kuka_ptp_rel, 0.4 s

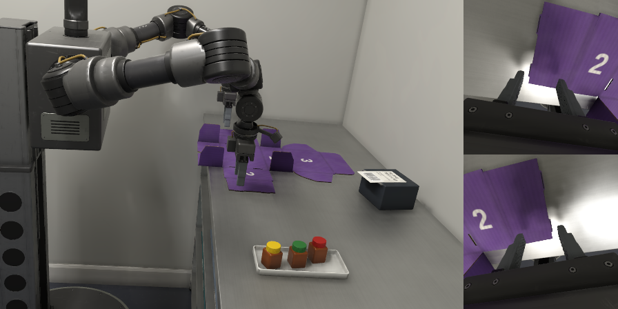R joints 114 28 -118 109 -64 15 -5, 508 -197 40, 1 7 -100, -9 -99 -7, 55. L joints 113 38 -120 94 -70 19 -42, 556 321 39, -1 -7 -100, -10 -99 7, 55. Torso joints 685. Base. Camera 226 -1357 543, 20 92 -35, 98 -17 11

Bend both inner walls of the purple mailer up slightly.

R: PTP_REL {A1 0.04, A2 -0.11, A3 0.10, A4 0.06, A5 -0.02, A6 -0.04, A7 0.18}
L: PTP_REL {A1 0.02, A2 0.10, A3 0.01, A4 0.11, A5 0.03, A6 -0.12, A7 0.02}
